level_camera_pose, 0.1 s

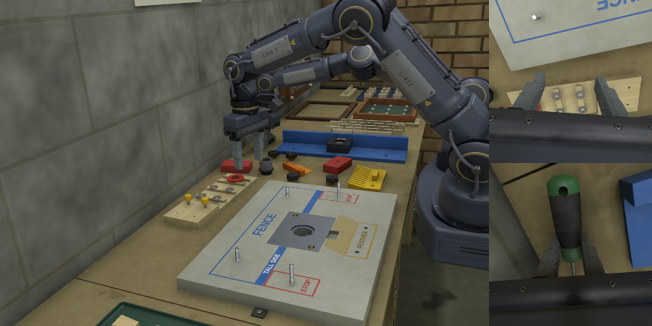R 29 483 1485, -14 99 10, 79 17 -59, 26. L -13 370 1007, 0 100 0, -66 0 -75, 64. Base. Camera 503, -2 35 94, 100 6 0
R507621621486599510579517441026 L497593502500600500434500425064 B500500500

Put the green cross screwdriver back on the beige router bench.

R507622621486599510579517441041
